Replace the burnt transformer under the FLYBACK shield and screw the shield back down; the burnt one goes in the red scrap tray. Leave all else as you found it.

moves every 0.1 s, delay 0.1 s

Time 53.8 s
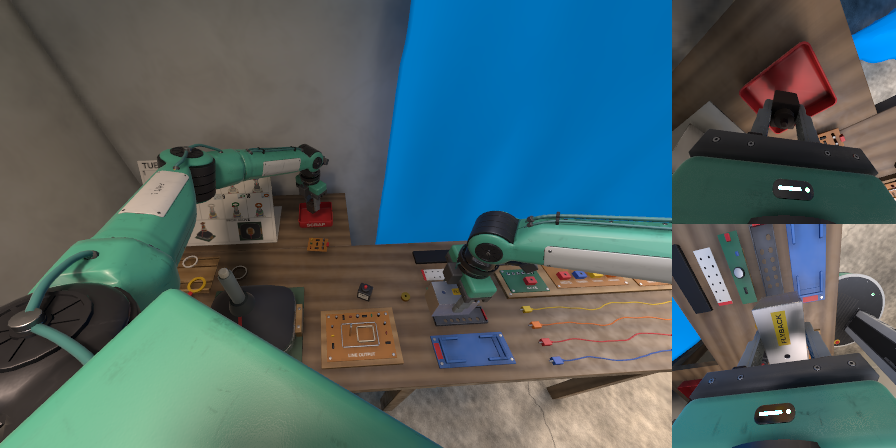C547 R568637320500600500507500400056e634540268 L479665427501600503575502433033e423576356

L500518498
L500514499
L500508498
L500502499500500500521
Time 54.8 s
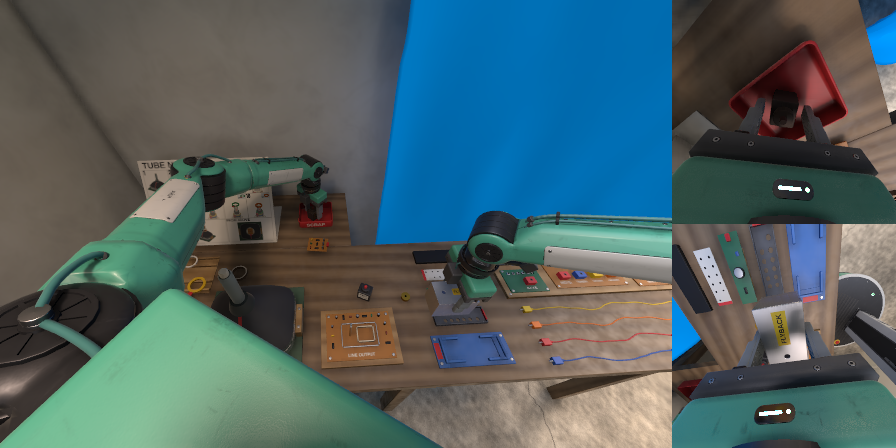C547 R568637320500600500507500400056e634540268 L479674427501600503575502433054e427582356

L501474497e495485503
L504462492501503500500e488480502
L508460483500507500500
L516468468500513500500
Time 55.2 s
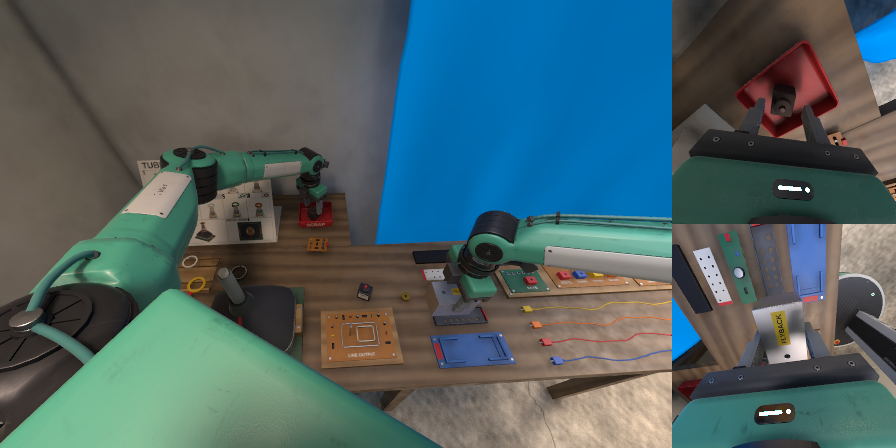C547 R568637320500600500507500400056e634540268 L480665425501600504573502432054e423576356

L524481454499519501500
L529490446499523501500e492492499
L530495444499524501500
L530497442499525501500
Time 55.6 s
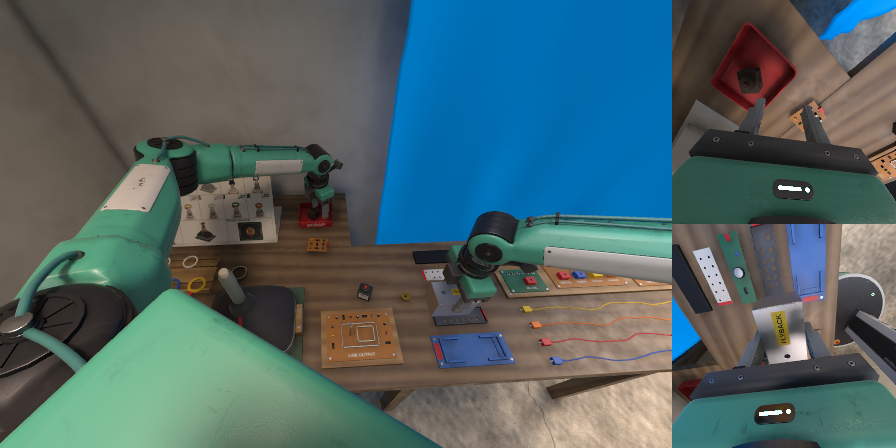C547 R568637320500600500507500400056e634540268 L488655409501600503554502416054e416570355

L530498442499525501500
L530498442499525500500e510500503
L530498442498524500500e514501504
L530497442498524501500e518502505
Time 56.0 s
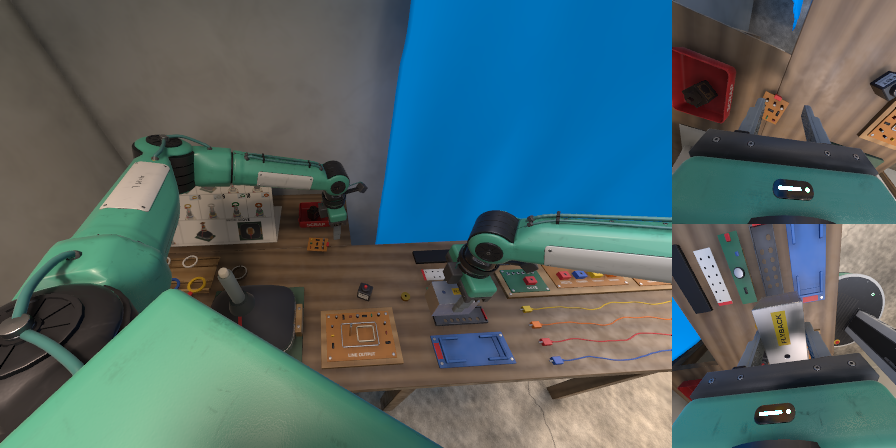C547 R568637320500600500507500400056e634540268 L501655384501600503520502402054e416569355

L530498442499525501500e523502506
L529498443499524500500
L528500444499523500500
L526505448499521501500
